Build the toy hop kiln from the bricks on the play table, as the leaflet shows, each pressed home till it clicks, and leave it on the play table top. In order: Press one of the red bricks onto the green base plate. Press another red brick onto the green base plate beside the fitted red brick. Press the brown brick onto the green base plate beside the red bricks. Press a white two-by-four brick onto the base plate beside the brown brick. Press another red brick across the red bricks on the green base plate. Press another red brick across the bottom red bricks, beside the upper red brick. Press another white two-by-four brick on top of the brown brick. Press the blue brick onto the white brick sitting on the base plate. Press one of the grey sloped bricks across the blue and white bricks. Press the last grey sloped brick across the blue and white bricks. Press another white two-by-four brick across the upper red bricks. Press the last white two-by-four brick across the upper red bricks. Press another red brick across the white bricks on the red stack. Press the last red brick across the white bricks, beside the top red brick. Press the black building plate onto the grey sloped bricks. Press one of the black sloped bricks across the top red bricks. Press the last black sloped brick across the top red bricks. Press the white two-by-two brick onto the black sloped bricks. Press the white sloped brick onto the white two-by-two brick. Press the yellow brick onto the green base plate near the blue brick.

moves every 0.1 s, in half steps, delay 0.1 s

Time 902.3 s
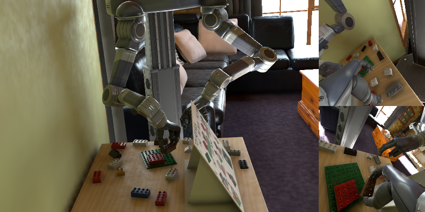C520 R496682637500600500563500577058t515511624i524584626m507584625r490541557l478541552e441638677 L529674669500600500600500494076t515499624i524408625m507408625r490460566l478461560e613615713

R529500562502504499500 L611532486500542500500
R519498544502504499500e530510545 L594540484502526499500
R511500528e512504523 L565536487502514499500
R504500513e498500507 L535524492
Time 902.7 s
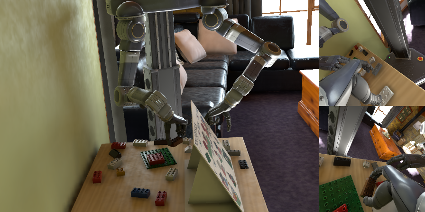C520 R502682650501600500566500575058t515511624i524584626m507584625r490543556l478542551e450642692 L551680667499600500594501466076t515499624i524408625m507408625r490460566l478461560e617611715

R500500506e494498500 L514512497
Re495500497
hold
hold
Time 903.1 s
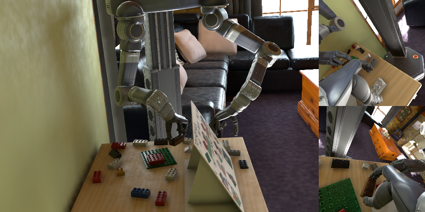C520 R503682652501600500567499574058t515511624i524584626m507584625r490543556l478542551e450642693 L558684665499600501593501462076t515499624i524408625m507408625r490460566l478461560e617611715

hold
hold
R497500503
L497500499
R497500503
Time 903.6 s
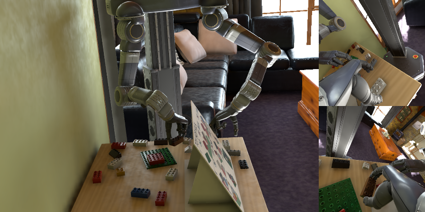C520 R503682652501600500567499574058t515511624i524584626m507584625r490543556l478542551e450642693 L558684665499600500593501462076t515499624i524408625m507408625r490460566l478461560e617611715

hold
hold
hold
B499501496
B497504487
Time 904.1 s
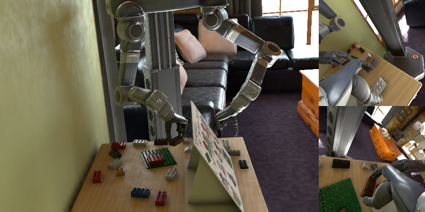C520 R503682652501600500567499575058t515511624i524584626m507584625r490543556l478542551e450642694 L558684665499600500593501463076t515499624i524408625m507408625r490460566l478461560e617611714

B494509474
B492513461
B489517449
B487520440
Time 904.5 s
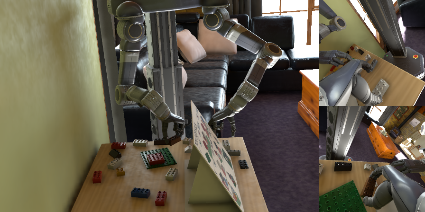C520 R499682656501600500572499569058t515511624i524584626m507584625r490543556l478542551e450642701 L555684664500600501590501456076t515499624i524408625m507408625r490460566l478461560e617611709

B486522434
B486524430
B485525427
R501500502 B485524427
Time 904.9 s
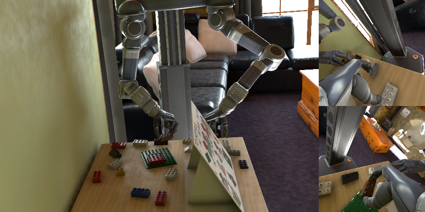C520 R491682668501600500584499554058t515511624i524584626m507584625r490543556l478542551e451642722 L547684665500600501579501439076t515499624i524408625m507408625r490460566l478461560e617611696

B486523430
B487522435
B488519442
B490516452
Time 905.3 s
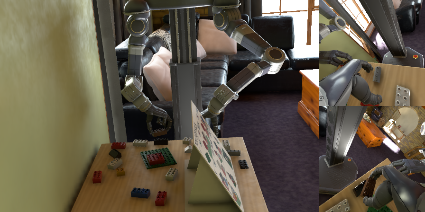C520 R484682682501600500594499534058t515511624i524584626m507584625r490543556l478542551e457642743 L538684666500600501564501423076t515499624i524408625m507408625r490460566l478461560e614611682

Rt504536492 B492512463
B494508475
B497504488
hold
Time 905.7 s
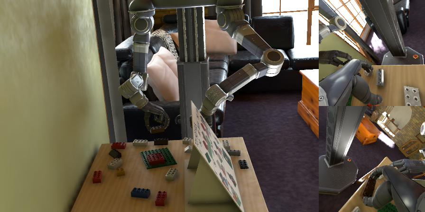C520 R482682690501600500597499522058t515511625i524584626m507584625r490543556l478542551e462642754 L534684668500600501554501416076t515499624i524408625m507408625r490460566l478461560e610611675

hold
hold
hold
hold
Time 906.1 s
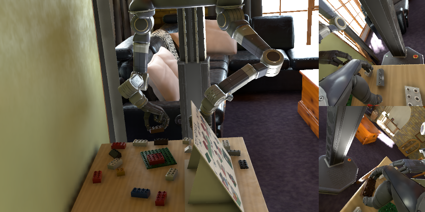C520 R482682690501600500598499522058t516511625i524584626m507584625r490543556l478542551e463642754 L533685668500600501554501416076t515499624i524408625m507408625r490460566l478461560e610611674

hold
hold
R500500497 L504500501500504500500
R498502489 L512502497500510500500
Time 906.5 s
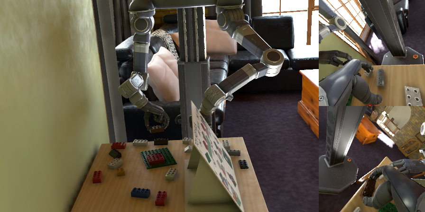C520 R482682690501600500598499522058t516511625i524584626m507584625r490543556l478542551e463642754 L534684668500600501554501416076t515499624i524408625m507408625r490460566l478461560e610611674

R495504469 L530504492500522500500
R493504445 L548506488500534500500
R492506420500500500500 L566512481500546500500
R490508401 L578514475500556500500e497476480
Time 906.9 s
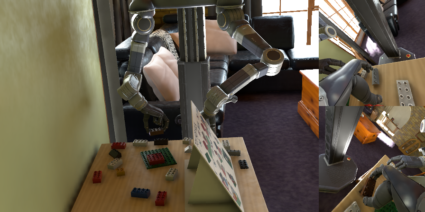C520 R481683683500600500598499522058t516511625i524584626m507584625r490543556l478542551e452640748 L540686667500600501539501408076t515499624i524408625m507408625r490460566l478461560e610610673

R491508397 L574512477500554500500e497474480
R492508400 L562510483500544500500e496480485
R491508414 L541508491500530500500
R494508431 L521504495498514499500
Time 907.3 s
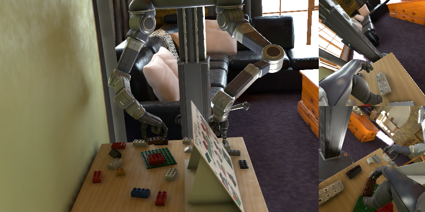C520 R479685661500600501597499522058t516511625i524584626m507584625r490543556l478542551e440631725 L555689661499600501502501400076t515499624i524408625m507408625r490460566l478461560e610605670

R494506451 L506500502498504499500
R494506468 L500498503500502500500
R497504483
R499500494
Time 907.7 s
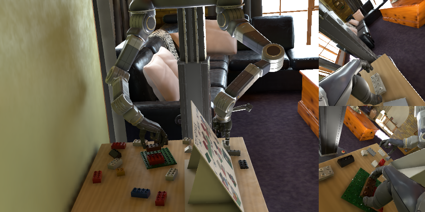C520 R478686648501600501598499522058t516511625i524584626m507584625r490543556l478542551e440625712 L558689661500600501495501400076t515499624i524408625m507408625r490460566l478461560e610605670

hold
hold
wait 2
R499500502
hold
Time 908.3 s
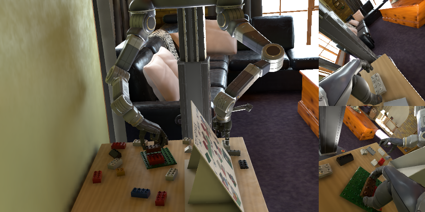C520 R478686647501600500598499522058t516511625i524584626m507584625r490543556l478542551e441625712 L558689661500600501495501400076t515499624i524408625m507408625r490460566l478461560e610605669

Rt502536491i498481497m499483497
R500498503
hold
hold
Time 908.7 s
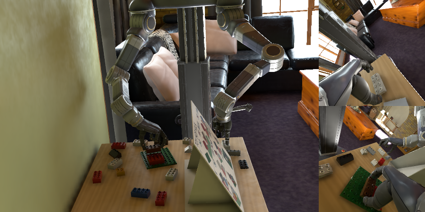C520 R478686647501600500598499522057t515512624i523584625m506584625r490543556l478542551e441625712 L558689661500600501495501400076t515499624i524408625m507408625r490460566l478461560e610605669

R499506504
R496514505
R499518502500498500500
R500516500
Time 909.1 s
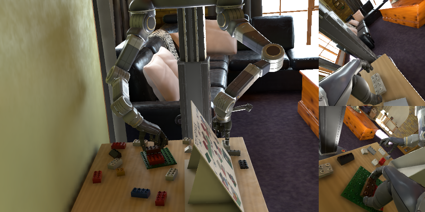C520 R477688648501600500598499522057t515512624i523584625m506584626r490543556l478542551e441625712 L558689661500600501495501400076t515499624i524408625m507408625r490460566l478461560e610605669

R500512500
R502508501
R502506501
hold
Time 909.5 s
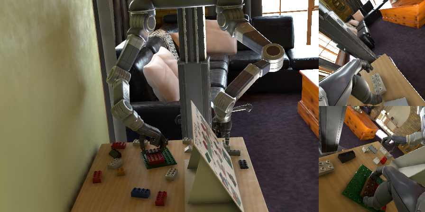C520 R477691647501600500597499523057t515512624i523584625m506584626r490543556l478542551e442625711 L558689661500600501495501400076t515499624i524408625m507408625r490460566l478461560e610605669

R499502502
hold
R499504502
R499510502
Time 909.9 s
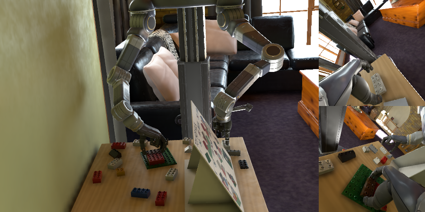C520 R477692647501600500597499523057t515512624i523584625m506584626r490543556l478542551e442625710 L558689661500600501495501400076t515499624i524408625m507408625r490460566l478461560e610605669

R499516502
R498524503t501535492m500482497
R498528503t502535492i499481498m500482496
R499532504
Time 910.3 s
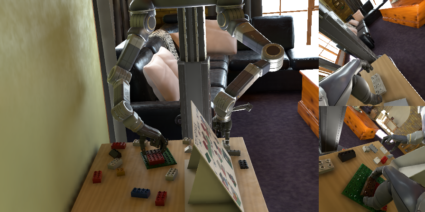C520 R477693647501600500597499523057t515512624i523584625m506584625r490543556l478542551e443625710 L558689661500600501495501400076t515499624i524408625m507408625r490460566l478461560e610605669

hold
R499524504
hold
hold
hold
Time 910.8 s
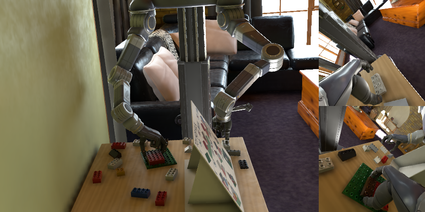C520 R477694647501600500597499523057t516511624i524584625m507584625r490543556l478542551e443625709 L558689661500600501495501400076t515499624i524408625m507408625r490460566l478461560e610605669

R499514504t501519498i499491500m499491499
R498506506t499500500i500499500m500499500
R499504504t500499500i500501500m500501500
R499500504t500498500i500503500m500502500
R499496504t500497500i500504500m500503500
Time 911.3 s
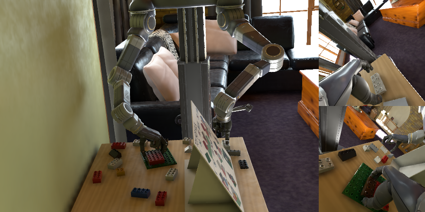C520 R477694647501600500597499523062t516509624i524586625m507585625r490543556l478542551e443625710 L558689660500600501495501400076t515499624i524408625m507408625r490460566l478461560e610605669

R499492504t500491499i500507500m500508500r500499502l500499501e492494497
R499486502500502500500t500491500i500506500m500509500r500500504l501498505
R496480499500506500500t500495500i500503500m500504500r500499505l500499503
R488472499500518500500m499499500r500499503l501499505
